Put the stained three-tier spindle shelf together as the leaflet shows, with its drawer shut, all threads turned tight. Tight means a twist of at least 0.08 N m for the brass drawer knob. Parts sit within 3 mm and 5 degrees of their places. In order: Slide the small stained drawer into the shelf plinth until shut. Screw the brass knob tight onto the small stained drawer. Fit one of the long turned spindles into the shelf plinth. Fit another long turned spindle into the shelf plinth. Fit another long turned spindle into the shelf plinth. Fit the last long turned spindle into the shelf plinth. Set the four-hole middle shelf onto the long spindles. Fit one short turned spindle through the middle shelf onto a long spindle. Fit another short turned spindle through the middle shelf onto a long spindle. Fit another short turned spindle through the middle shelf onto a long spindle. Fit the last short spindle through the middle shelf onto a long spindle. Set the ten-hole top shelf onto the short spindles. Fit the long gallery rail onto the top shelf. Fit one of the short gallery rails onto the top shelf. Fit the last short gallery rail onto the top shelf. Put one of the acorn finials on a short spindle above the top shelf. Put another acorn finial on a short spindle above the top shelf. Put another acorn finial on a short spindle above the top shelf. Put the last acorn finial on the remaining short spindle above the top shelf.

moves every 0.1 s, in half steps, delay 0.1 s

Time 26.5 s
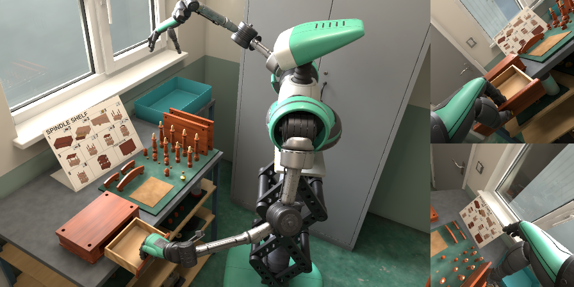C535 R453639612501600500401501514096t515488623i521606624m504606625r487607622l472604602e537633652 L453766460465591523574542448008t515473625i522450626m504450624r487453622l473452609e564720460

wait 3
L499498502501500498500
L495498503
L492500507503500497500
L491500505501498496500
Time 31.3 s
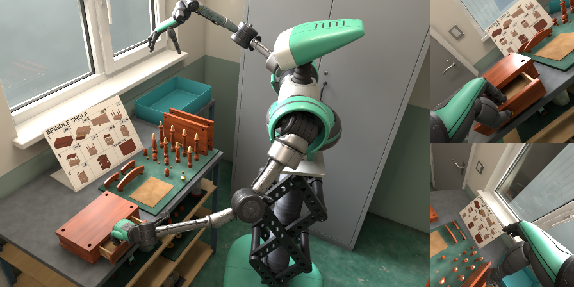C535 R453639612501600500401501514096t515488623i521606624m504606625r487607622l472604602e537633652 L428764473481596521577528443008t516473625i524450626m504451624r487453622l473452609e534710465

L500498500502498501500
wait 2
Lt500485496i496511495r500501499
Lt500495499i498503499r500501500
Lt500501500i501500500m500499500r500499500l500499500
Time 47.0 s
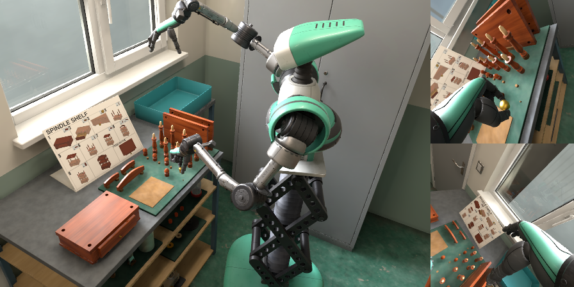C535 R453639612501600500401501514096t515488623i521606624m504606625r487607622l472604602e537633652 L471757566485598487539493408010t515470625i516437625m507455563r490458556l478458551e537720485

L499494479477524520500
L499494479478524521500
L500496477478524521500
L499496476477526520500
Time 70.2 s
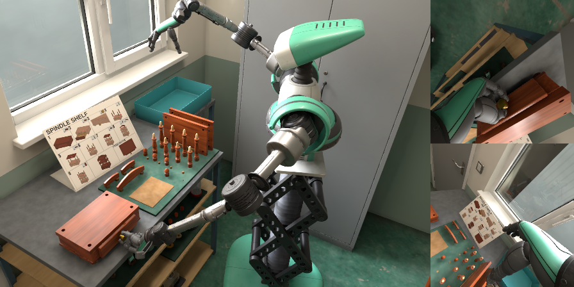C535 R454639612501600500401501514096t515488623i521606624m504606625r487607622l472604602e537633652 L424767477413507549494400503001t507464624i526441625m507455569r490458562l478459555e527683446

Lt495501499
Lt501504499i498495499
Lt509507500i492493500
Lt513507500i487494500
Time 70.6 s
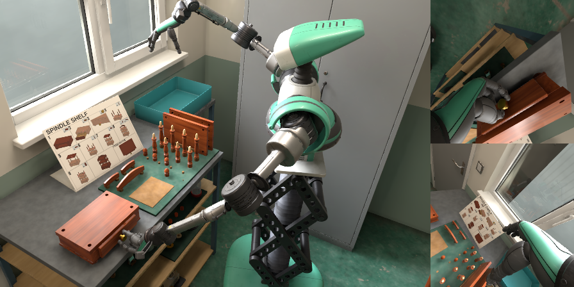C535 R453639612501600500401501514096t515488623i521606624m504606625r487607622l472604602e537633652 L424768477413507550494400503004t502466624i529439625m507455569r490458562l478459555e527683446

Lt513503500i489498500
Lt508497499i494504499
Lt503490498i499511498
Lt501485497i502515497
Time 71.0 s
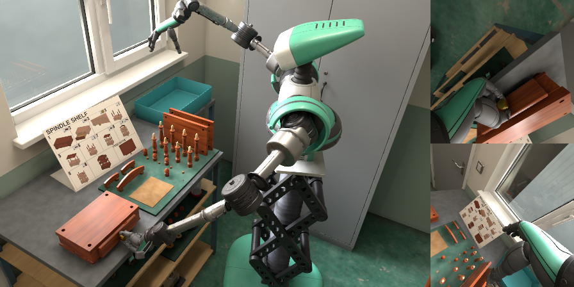C535 R454639612501600500401501514096t515488623i521606624m504606625r487607622l472604602e537633652 L424767477413507549494400503009t517469623i515436625m507455569r490458562l478459555e527683446

Lt497487497i502514497
Li502513496
Lt497488496i503514495
Lt498487496i504514495
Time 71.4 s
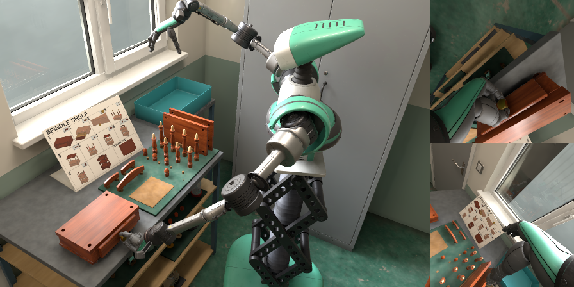C535 R454639612501600500401501514096t515488623i521606624m504606625r487607622l472604602e537633652 L424767477413507549494400503005t515467624i516438625m507455569r490458562l478459555e527683446

Lt497486496i504514495
Lt497485496i503514495
Lt498484497i502515496
Li501515496
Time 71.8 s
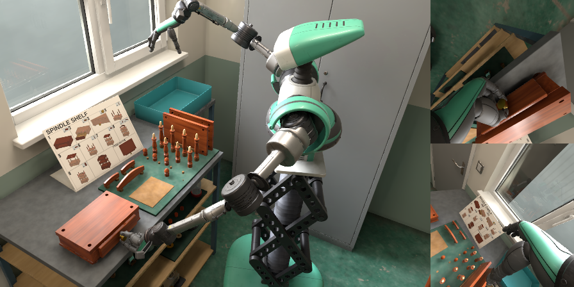C535 R454639612501600500401501514096t515488623i521606624m504606625r487607622l472604602e537633652 L424767477413507549494400503004t512466624i521439625m507455569r490458562l478459555e527683446

Lt500484497
Lt495497499i504503499
Lt494499499i505500499
Lt494500499i505499499
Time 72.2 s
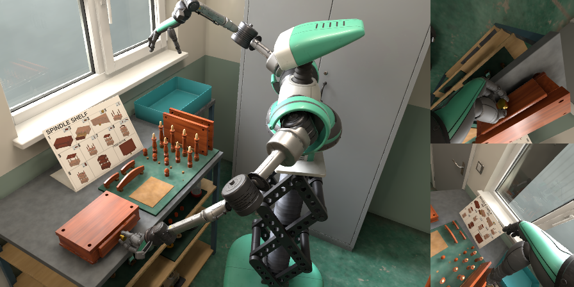C535 R454639612501600500401501513096t515488623i521606624m504606625r487607622l472604602e537633652 L424767477413507549494400503002t506465625i526441626m507455569r490458562l478459555e527683446

Lt498502500i500496500
Lt505506500i494494500
Lt512507500i489493500
Lt514506500i487496500
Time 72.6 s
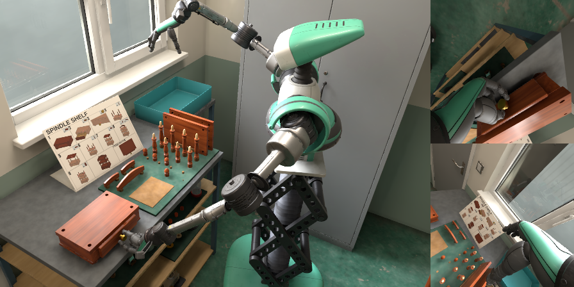C535 R454639612501600500401501514096t515488623i521606624m504606625r487607622l472604602e537633652 L424768477413507550494400503007t505468624i525436625m507455569r490458562l478459555e527683446

Lt510501500i492501500
Lt505493499i498508499
Lt502486497i502514497
Lt501485496i502515496
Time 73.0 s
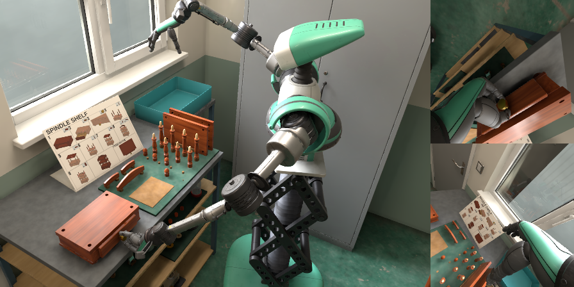C535 R454639612501600500401501514096t515488623i521606624m504606625r487607622l472604602e537633652 L424767477413507549494400503009t517469624i516436625m507455569r490458562l478459555e527683446

Lt498488496
Lt497488496i502514496
Li504514496
Lt497487496
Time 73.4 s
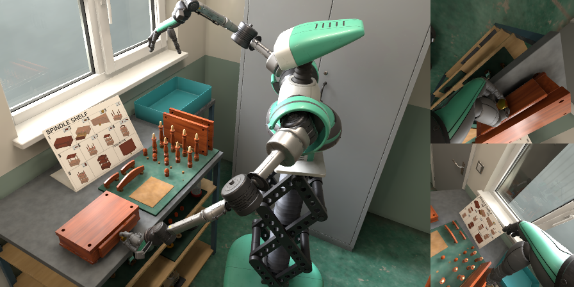C535 R453639612501600500401501514096t515488623i521606624m504606625r487607622l472604602e537633652 L424767477413507549494400503005t515466623i516438625m507455569r490458562l478459555e527683446

Lt497486496i504514495
Lt497485497i502515495
Lt498485497i502515495
Lt499485497
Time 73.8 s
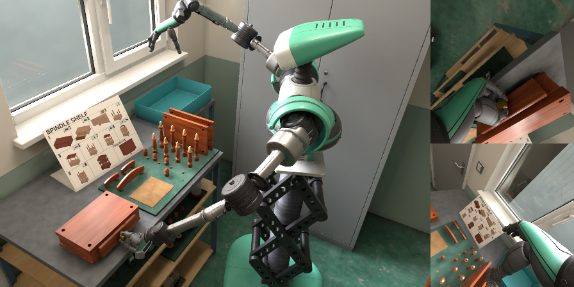C535 R454639612501600500401501513096t515488623i521606624m504606625r487607622l472604602e537633652 L424767477413507549494400503003t511465624i524440625m507455569r490458562l478459555e527683446

Li498515495
Lt493499500i502501500
Lt492501499i504499500
Lt495502499i503497500
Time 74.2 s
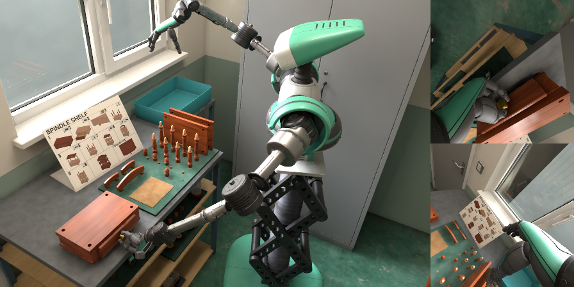C535 R454639612501600500401501513096t515488623i521606624m504606625r487607622l472604602e537633652 L424767477413507549494400503002t505465625i528442625m507455569r490458562l478459555e527683446

L499500502t502504499i498494500
Lt509506500i490493500
Lt514506500i487494500
Lt512503500i490499500
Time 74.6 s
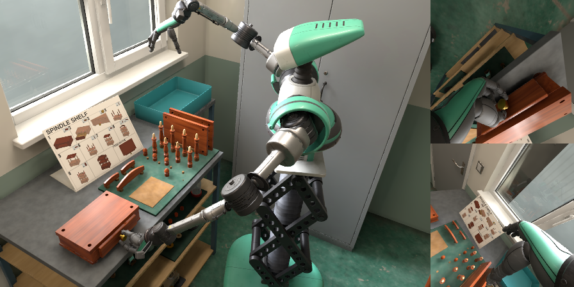C535 R454639612501600500401501514096t515488623i521606624m504606625r487607622l472604602e537633652 L424768477413507550494400503009t508469623i523435625m507455569r490458562l478459555e527683446

Lt507496499i496505499
Lt502489498i500512498
Lt501485497i502515496
Lt498488497i502514496
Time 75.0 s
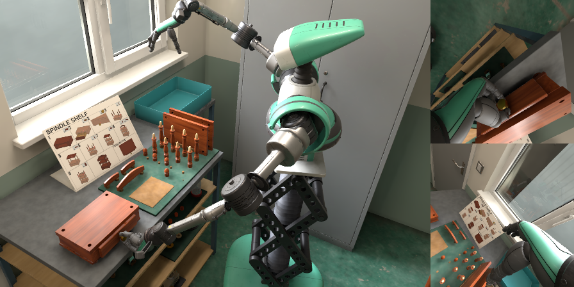C535 R453639612501600500401501514096t515488623i521606624m504606625r487607622l472604602e537633652 L424767477413507549494400503006t517467623i516438625m507455569r490458562l478459555e527683446

Lt497488497
Li503514496
Lt496487496
Lt496486496i503514495
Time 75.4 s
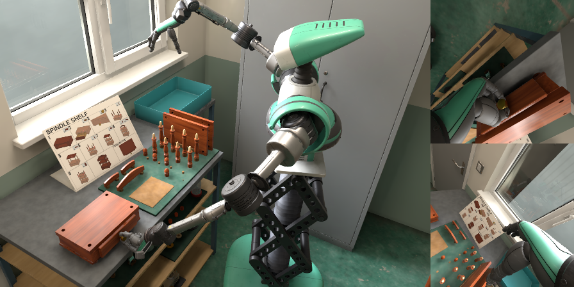C535 R454639612501600500401501514096t515488623i521606624m504606625r487607622l472604602e537633652 L424767477413507549494400503005t515466623i518438625m507455569r490458562l478459555e527683446

Li503515495
Lt498485497
Lt498484497i501515495
Li499515495
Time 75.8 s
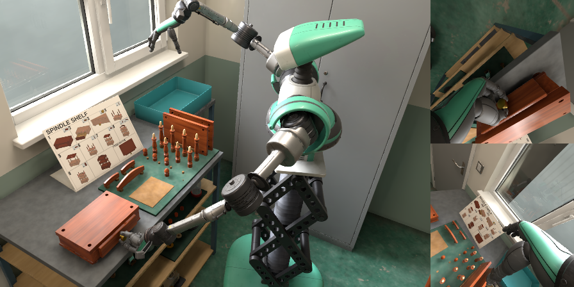C535 R454639612501600500401501513096t515488623i521606624m504606625r487607622l472604602e537633652 L424767477413507549494400503003t511465624i524440625m507455569r490458562l478459555e527683446

Lt500489498i499511497
Lt497495499i501505499
Lt493500499i504499499
Lt493501499i503498500
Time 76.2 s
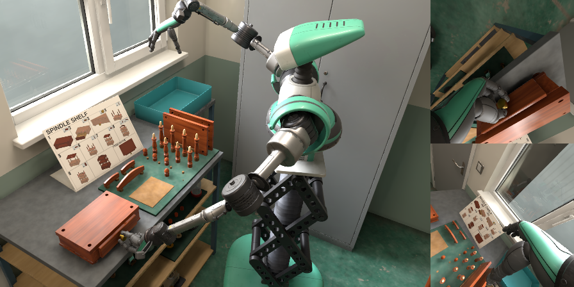C535 R454639612501600500401501513096t515488623i521606624m504606625r487607622l472604602e537633652 L424767477413507549494400503002t507465625i527442625m507455569r490458562l478459555e527683446

Lt498503499i499495500
Lt506506499i493493500
Lt512507500i489494500
Lt501500500i499500500
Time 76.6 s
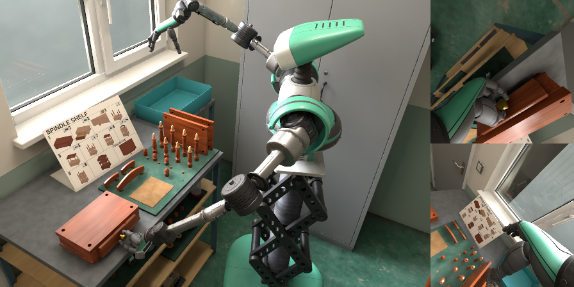C535 R454639612501600500401501514096t515488623i521606624m504606625r487607622l472604602e537633652 L424768477413507550494400503010t508469623i522435625m507455569r490458562l478459555e527683446

Lt500500501i500500501m500501501
Lt505503501i496499501m500501504r500500502l500500502
Lt506504500i493498500m500501505l501502504
Lt506504500r500500502
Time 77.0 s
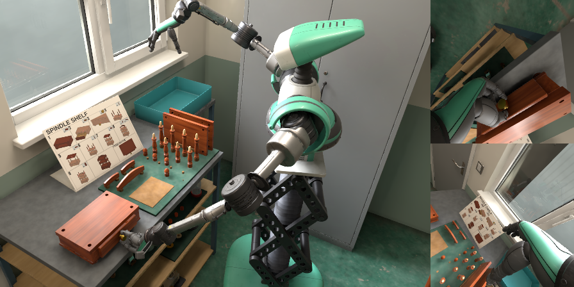C535 R454639612501600500401501514096t515488623i521606624m504606625r487607622l472604602e537633652 L424767477413507550494400503011t513471624i518434626m507456573r490458564l478460557e527683446

Lt503495500i497504499r500502502
Lt501496501
Lt501496500i499504500r500501501
Lt501495500i500499500
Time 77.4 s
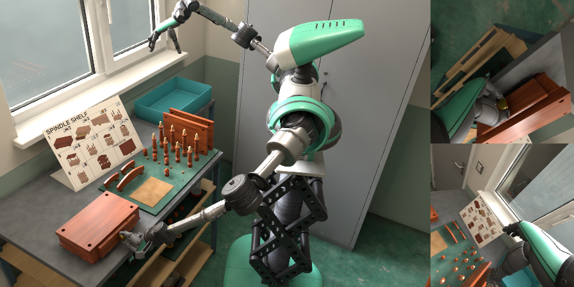C535 R454639612501600500401501514096t515488623i521606624m504606625r487607622l472604602e537633652 L424767477413507549494400503008t515469625i515436625m507456574r490460566l479461559e527683446

Lt500497499i500502499
Lt501494498i501507498m500500499r500500499l500500499
Lt501490497i502511497m500500497r500500497l500500497
Lt501489497i502512497l501500497
Lm500500497r500500497
Li501510497m500500497r500500497l501499498
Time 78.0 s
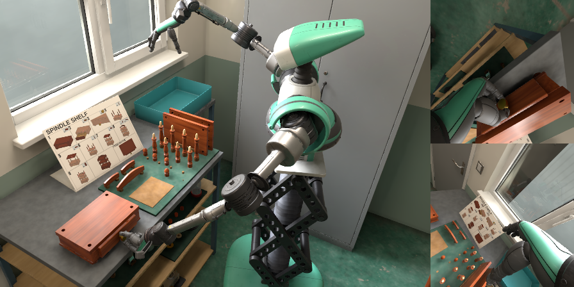C535 R454639612501600500401501514096t515488623i521606624m504606625r487607622l472604602e537633652 L424767477413507549494400503005t515467624i516437625m507456571r490460563l479461556e527683446

Lm500500497l501499498
Lm500500497r500500497l500500498
Lm500500497l500500498
Lm500500497r500499497l500500498
hold
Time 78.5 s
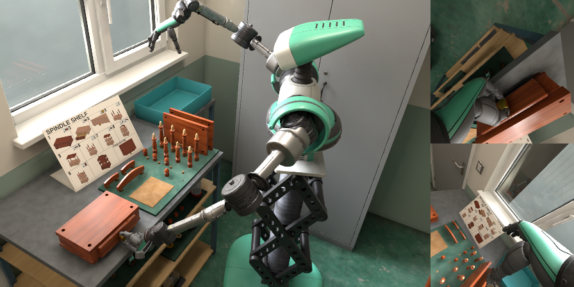C535 R454639612501600500401501514096t515488623i521606624m504606625r487607622l472604602e537633652 L424767477413507549494400503006t515467624i515437625m507456567r490460559l479460554e527683446

Lm500500497l500499499
Lr500499499l500499499
hold
hold
Lm500499499r499499499l500499499
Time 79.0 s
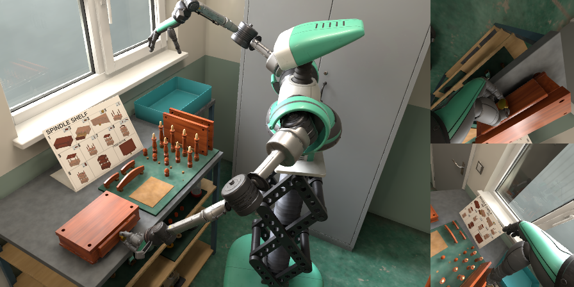C535 R454639612501600500401501514096t515488623i521606624m504606625r487607622l472604602e537633652 L424767477413507549494400503006t515467624i515437625m507455563r490458556l478458551e527683446

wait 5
L502500501
hold
hold
Lt501488497i502512497
Lt500498499i500502499m500500502r500500501l500500501
Lt500505500i500495500r500501502l500501502
Lm500500503r500501503
Li499497500l501501502
Lt501501500m500500502r500500502
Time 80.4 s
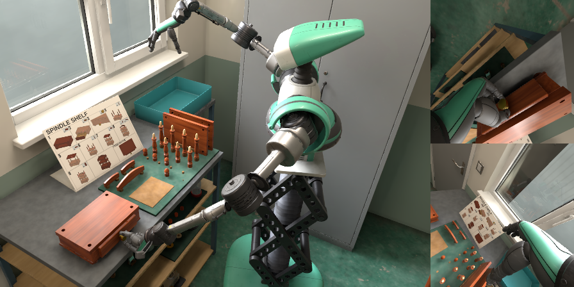C535 R453639612501600500401501514096t515488623i521606624m504606625r487607622l472604602e537633652 L424768477413507550494400503012t515471624i515433625m507455565r490459559l478459553e527683446

Lm500500502l501500501
Lt501498500i500502500r500500502l500500501
Lt501493499i501508499l500500501
Lt501486497i502514497m500500501
Lt501485497i503515497
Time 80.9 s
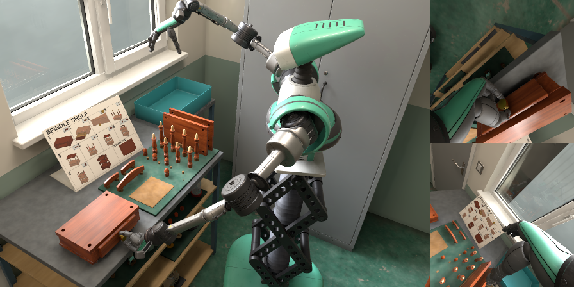C535 R454639612501600500401501514096t515488623i521606624m504606625r487607622l472604602e537633652 L424768477413507549494400503009t516469624i515435625m507455567r490459561l478459555e527683446

L501500498t497487497m500500501
Li502513496r500500501l501500501
Lt497486496i503514495m500500501
Lt498485496
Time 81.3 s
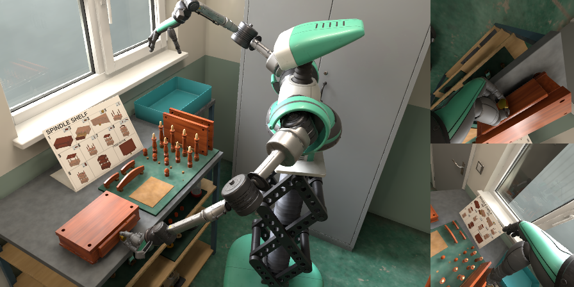C535 R454639612501600500401501514096t515488623i521606624m504606625r487607622l472604602e537633652 L424768477413507549494400503006t514467624i516438625m507455568r490459562l479460555e527683446

Lt498484496i504514495
Lt498484496i503515495
Lt499483496
Li500515496
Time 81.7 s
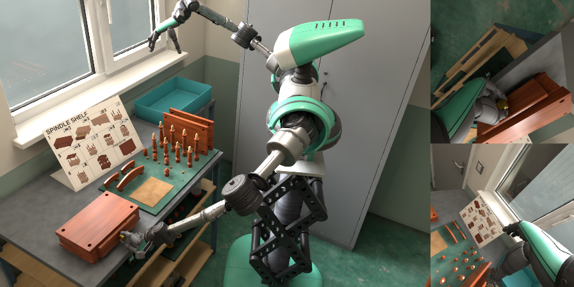C535 R454639612501600500401501514096t515488623i521606624m504606625r487607622l472604602e537633652 L424767477413507549494400503004t510465624i522438625m507455569r490459562l479459556e527683446

Lt502484497i499515496
Lt502490498i500510497
Lt498496499i502503498
Lt495500499i504499499
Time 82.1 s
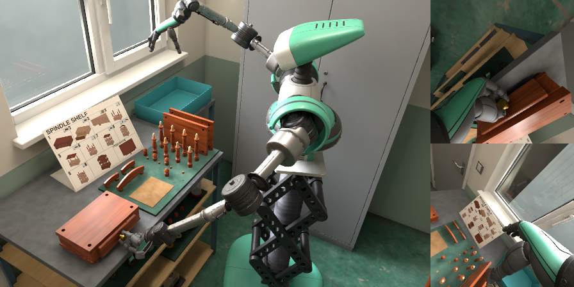C535 R454639612501600500401501514096t515488623i521606624m504606625r487607622l472604602e537633652 L424767477413507549494400503001t505464625i527441625m507455569r490459562l479459556e527683446

Lt496501500i502497500
Lt502505500i497494500
Lt509507500i491493500
Lt512506500i488494500
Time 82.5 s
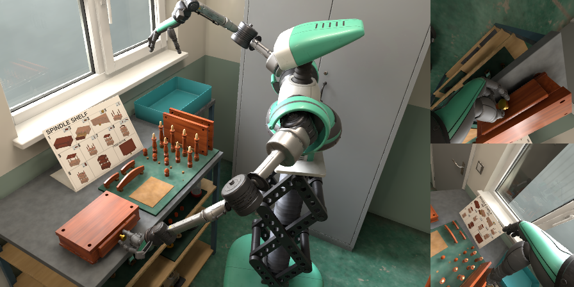C535 R453639612501600500401501514096t515488623i521606624m504606625r487607622l472604602e537633652 L424768477413507549494400503006t503467624i527437625m507455569r490459562l479459556e527683446

Lt499499500i501501500
Lt501501500i499501500m500501503r500500501l500500501
Lt505503500i495500500m499501505r500501503l500502503
Lt506504499r500501503
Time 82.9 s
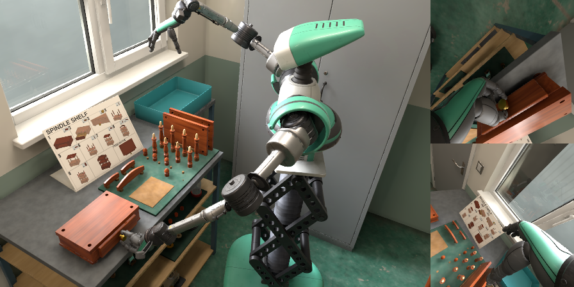C535 R454639612501600500401501514096t515488623i521606624m504606625r487607622l472604602e537633652 L424768477413507549494400503009t508469625i523435625m507456570r490459562l479460556e527683446

Lt505494500i496500500r500501503l500501503
Lt502495500i499503500m500500501
hold
Lt501501500i500504500
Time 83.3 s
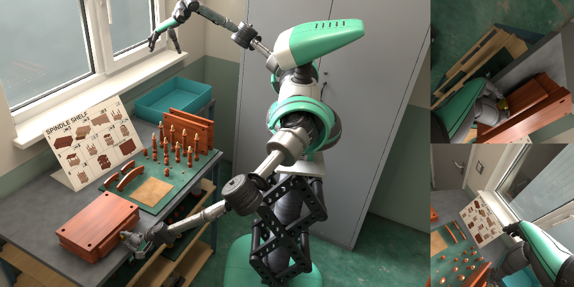C535 R454639612501600500401501514096t515488623i521606624m504606625r487607622l472604602e537633652 L424768477413507549494400503009t514469625i515434625m506456574r490460566l478461560e527683446

Lt501498500i500501500
Lt501493498i501505499m500500499r500499499l501500499
Lt501488496i501508497m500500497r500500497l501500497
Lt501487496i501510497
Lm500500497r500500497l501500497
